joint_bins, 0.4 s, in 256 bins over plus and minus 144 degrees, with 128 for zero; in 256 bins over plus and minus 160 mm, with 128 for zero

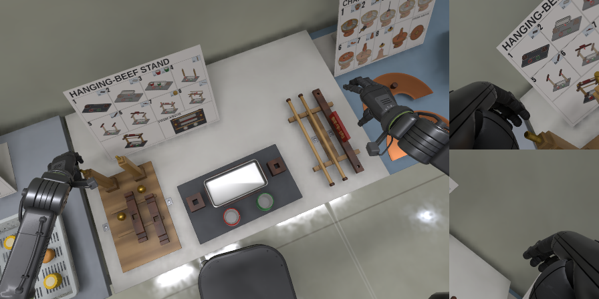R joints 80 87 -83 123 48 -43 50, 521 -340 372, 34 3 -94, 94 8 34, 81, tips 9 -12 102, 18 86 105, 3 84 105, -10 84 102, -23 83 89. L joints 43 64 -45 98 50 -63 39, 562 373 251, -1 0 -100, -99 -14 1, 44, tips 12 -11 104, 18 -67 105, 3 -68 105, -10 -69 102, -23 -70 92. Torso joints 842. Base. Camera 295 45 1047, 27 -7 -96, -25 -97 0

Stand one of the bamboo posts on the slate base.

128 128 128 128 128 128 128 254 128 128 128 128 128 128 128 128 128 128 128 128 128 128 128 126 127 127 126 125 131 129 138 128 128 128 128 128 128 128 128 128 128 128 128 128 128 128 128 128 128 128
